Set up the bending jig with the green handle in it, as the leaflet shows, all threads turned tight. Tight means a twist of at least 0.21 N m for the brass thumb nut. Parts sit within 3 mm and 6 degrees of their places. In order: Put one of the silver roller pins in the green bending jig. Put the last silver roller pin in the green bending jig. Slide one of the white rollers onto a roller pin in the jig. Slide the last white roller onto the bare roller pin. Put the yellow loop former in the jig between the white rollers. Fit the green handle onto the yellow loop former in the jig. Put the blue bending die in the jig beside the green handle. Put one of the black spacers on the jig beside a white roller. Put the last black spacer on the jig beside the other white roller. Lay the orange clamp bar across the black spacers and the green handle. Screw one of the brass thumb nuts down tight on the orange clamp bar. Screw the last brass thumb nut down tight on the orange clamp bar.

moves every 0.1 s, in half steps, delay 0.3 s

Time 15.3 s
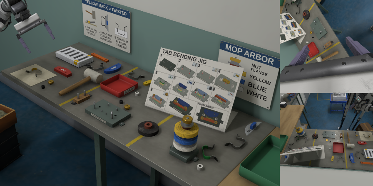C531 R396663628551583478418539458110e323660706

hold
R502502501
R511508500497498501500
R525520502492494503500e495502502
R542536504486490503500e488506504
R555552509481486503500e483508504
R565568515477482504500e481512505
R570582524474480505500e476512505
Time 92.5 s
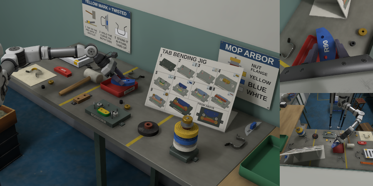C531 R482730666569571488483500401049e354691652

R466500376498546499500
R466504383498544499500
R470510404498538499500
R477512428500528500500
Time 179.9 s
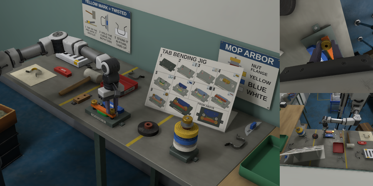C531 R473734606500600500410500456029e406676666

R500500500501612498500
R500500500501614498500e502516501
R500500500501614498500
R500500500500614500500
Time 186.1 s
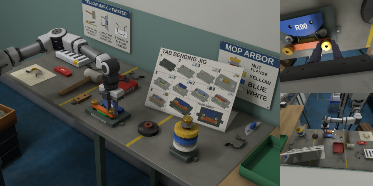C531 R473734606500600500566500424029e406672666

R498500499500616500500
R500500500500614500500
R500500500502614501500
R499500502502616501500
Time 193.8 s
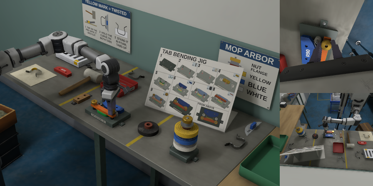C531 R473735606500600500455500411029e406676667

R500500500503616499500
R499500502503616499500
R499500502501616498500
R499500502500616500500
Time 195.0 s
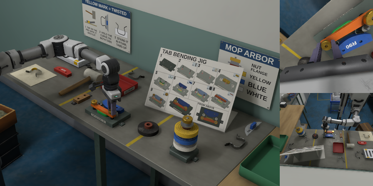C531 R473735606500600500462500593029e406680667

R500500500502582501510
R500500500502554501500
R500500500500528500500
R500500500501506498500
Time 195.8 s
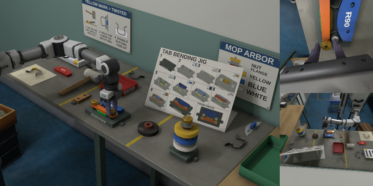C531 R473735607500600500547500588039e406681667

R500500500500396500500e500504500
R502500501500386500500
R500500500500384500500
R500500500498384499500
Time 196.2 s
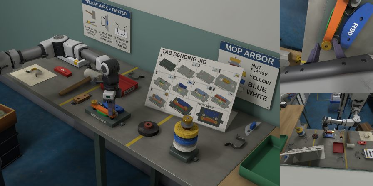C531 R473735607500600500495500600039e406680667

R500500500498384499500
R500500500498384499500
R500500500500384500500
R500500500500386500500
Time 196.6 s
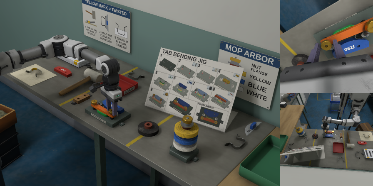C531 R473735607501600500425500566039e406680667

R500500500500386500500
R500500500498384499500
R500500500498384499500
R499500502498384499500
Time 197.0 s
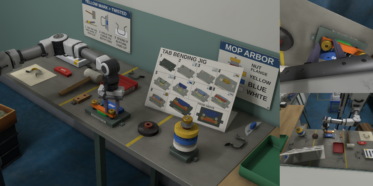C531 R473735607500600501400500493039e406678666

R500500500500384500500
R500500500500384500500
R500500500498384499500
R500500500498384499500e497498503
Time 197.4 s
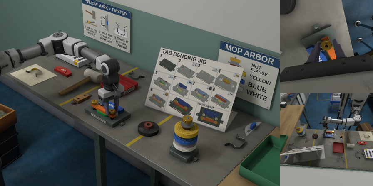C531 R473735607500600500436501424039e406676667

R500500500498384499500
R500500500500386500500
R500500500500386500500
R498500499500384500500
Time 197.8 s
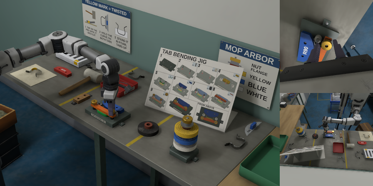C531 R473735607501600500510500400039e406675666

R498500499498384499500
R500500500498384499500
R502500501499384502500
R502500501499384502500
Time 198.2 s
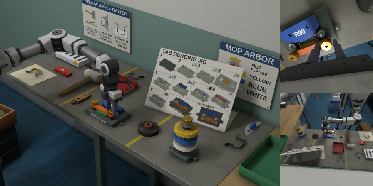C531 R473735606501600500578500437039e406672666

R500500500500388500486
R500500500500402500500e498492499
R500500500500420500500
R500500500500452500500
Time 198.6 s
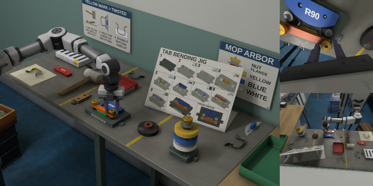C531 R473735607500600500599500511039e405669665

R500500500
hold
R500500500500500500494
hold
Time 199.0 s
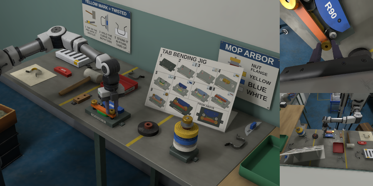C531 R473735606500600500588500547029e405668665

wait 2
R500500500500528500500
R500500500500560500500
R500500500500588500500
R500500500500604500500
R500500500500614500500
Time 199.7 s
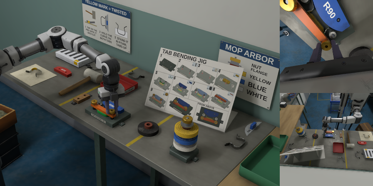C531 R473735607500600500595500530029e405669665

R500500500500616500500
R498500499500616500500
R498500499500616500500
R498500499500616500500
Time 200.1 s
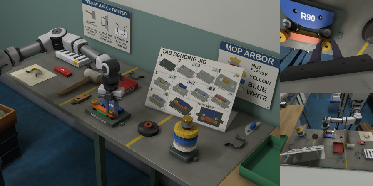C531 R473735607500600500590500457029e406672666

R498500499500616500500
R498500499500616500500
R498500499500616500500
R497500501501616498500
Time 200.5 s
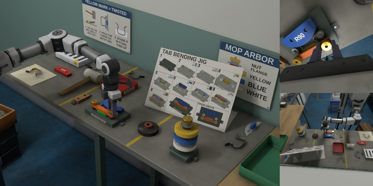C531 R473735606500600500533500405029e406674666

R497500501501616498500
R497500501502616501500
R497500501502616501500
R499500502502616501500
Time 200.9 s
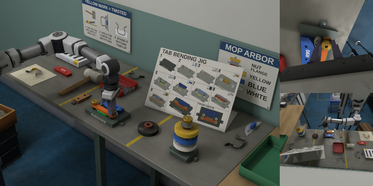C531 R473735606501600499455500411029e406676667

R499500502502616501500
R499500502503616499500
R499500502503616499500e502516501
R499500502503616499500
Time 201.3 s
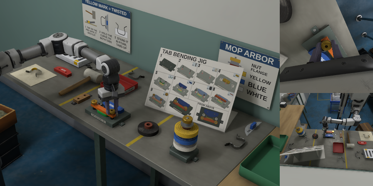C531 R473735606500600500405500470029e406677667

R499500502500616500500
R501500503500616500500
R501500503502616501500
R502500501503616499500
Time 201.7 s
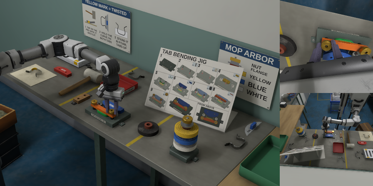C531 R473735606500600500412500547029e406680667

R502500501503616499500
R502500501502616501500
R502500501502612501500
R502500501500598500500
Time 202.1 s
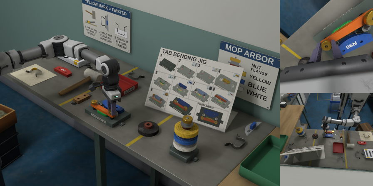C531 R473735606500600500472500596029e406681667

R502500501501580498510
R502500501501552498509
R502500501501528498500
R501500498500506500500
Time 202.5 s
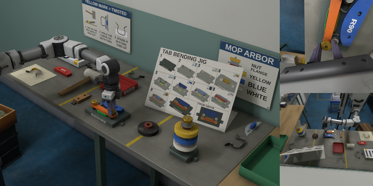C531 R473735607500600500539500592029e406681667

R501500498500490500500
R500500500500464500500
R500500500500440500500
R500500500500414500500
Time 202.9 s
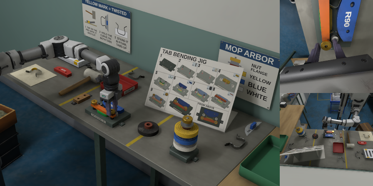C531 R473735606500600500547500588038e406681667

R500500500500396500500e500504500
R500500500500386500500
R500500500498384499500
R500500500498384499500
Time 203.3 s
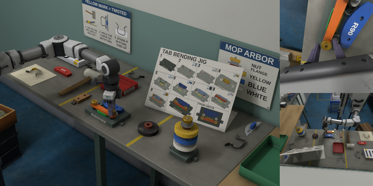C531 R473735607500600500496500600038e406680666

R499500502500384500500
R500500500500384500500
R500500500500384500500
R500500500498386499500
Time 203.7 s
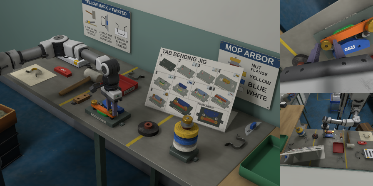C531 R473735607500600500425500567038e406680667

R500500500498386499500
R500500500498384499500
R500500500500384500500
R500500500500384500500
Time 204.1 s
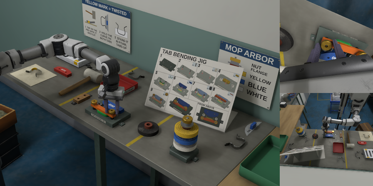C531 R473735607500600500400500494038e406678667

R500500500500384500500
R498500499498384499500e500498500
R498500499498384499500
R500500500498386499500
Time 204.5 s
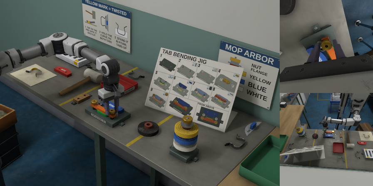C531 R473735607500600500435501424038e406676666

R502500501500386500500
R500500500500384500500
R500500500500384500500
R499500502498384499500
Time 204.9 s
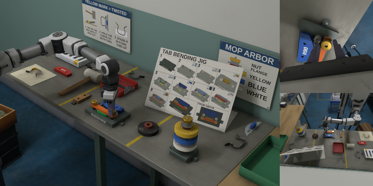C531 R473735607501600500508500400038e406675666

R500500500498384499500
R500500500500384500500
R500500500499384502500e502492496
R500500500500384500500
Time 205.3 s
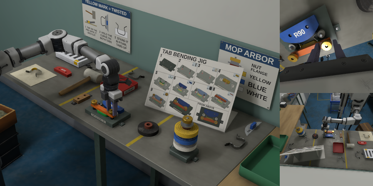C531 R473735607501600500577499436038e405673666

R500500500498388499485
R500500500500402500500
R500500500500420500500
R500500500500452500500
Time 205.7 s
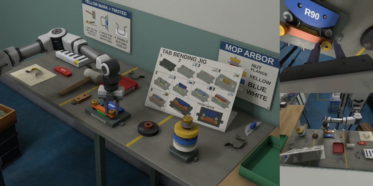C531 R473735606500600500599499510038e405670666

hold
hold
hold
R500500500500500500492
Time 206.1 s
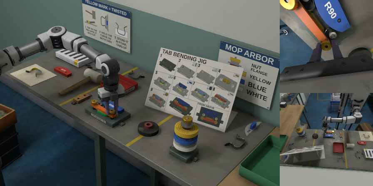C531 R473735606500600500589500546029e405669665

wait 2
R500500500500528500500
R500500500500560500500
R500500500500590500500
R500500500500606500500
R500500500500616500500
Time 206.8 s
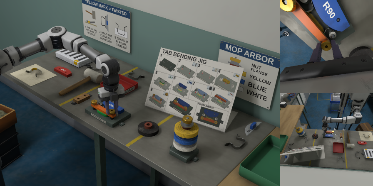C531 R473735607500600500596500529029e405669665

R500500500500620500500e504520502
R498500499502620501500
R498500499502620501500
R498500499502620501500
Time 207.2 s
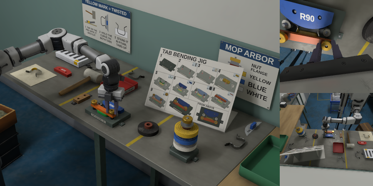C531 R473735607500600500589500455029e406672666

R498500499500620500500
R498500499502620501500
R497500501502620501500
R497500501502620501500
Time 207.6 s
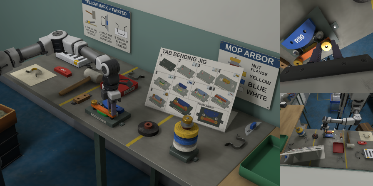C531 R473735606501600500527500404029e406675666

R497500501502620501500
R497500501502620501500
R499500502503620499500
R499500502503620499500
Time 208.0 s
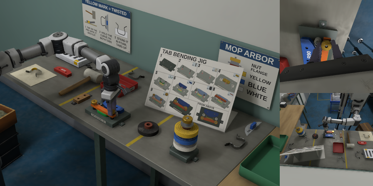C531 R473735606500600500448500415029e406677667

R499500502503620499500
R499500502503620499500
R499500502503620499500e503512499
R499500502503620499500
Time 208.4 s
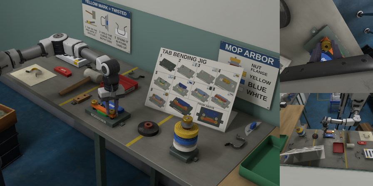C531 R473735606500600499402500480029e406678667

R499500502501620498500
R501500503500620500500
R501500503502616501500
R502500501501602498500
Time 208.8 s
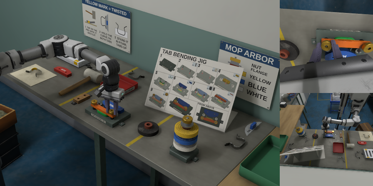C531 R473735606500600500419500559029e406680667

R500500500501584498500
R500500500500564500500
R500500500500548500500
R500500500500530500500
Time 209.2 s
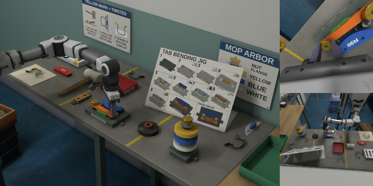C531 R473735607501600500476500597029e406681667

hold
hold
hold
R500500500500502500513
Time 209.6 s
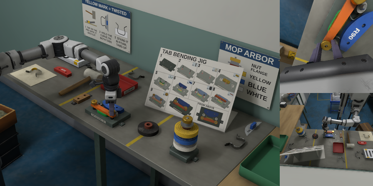C531 R473735606501600500497500600029e406681667

hold
hold
hold
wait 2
R500492500
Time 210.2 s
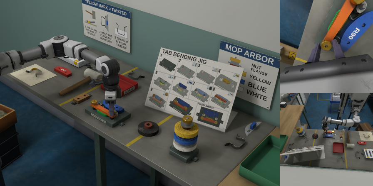C531 R473735606501600500498500600042e406681667

R500476500
R489460500500500500528
R471450501
R451444504
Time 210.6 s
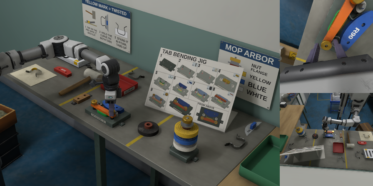C531 R473734606501600500498500600042e406680667

R438438505
R432438503
R432440503
R440446504
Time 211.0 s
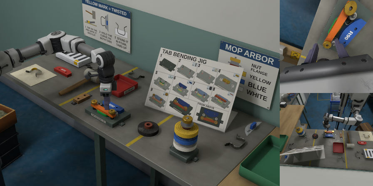C531 R465723607501600500498500600063e402674671

R449454503501500503500
R465468501
hold
hold
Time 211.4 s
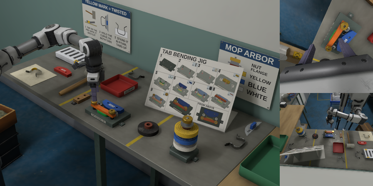C531 R453712608501600500498500600070e396668676

hold
hold
R499500502
hold
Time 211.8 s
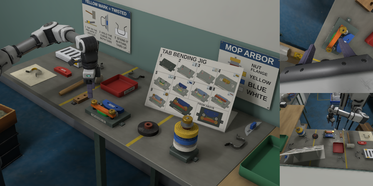C531 R451710608500600500498500600070e395667676

hold
hold
hold
hold
hold
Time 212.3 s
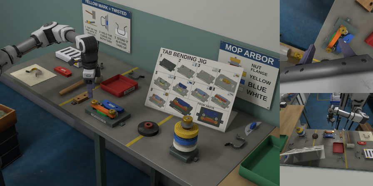C531 R451710608500600500498500600070e395667676

hold
hold
hold
hold
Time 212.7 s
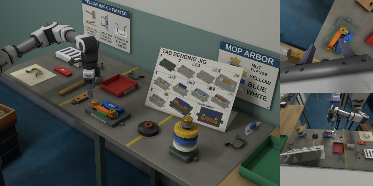C531 R451710608500600500498500600070e395667676

hold
hold
hold
hold
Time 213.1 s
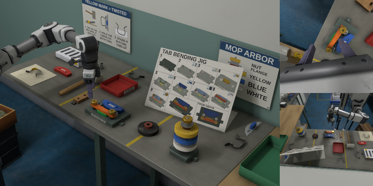C531 R451710608500600500498500600070e395667676

done
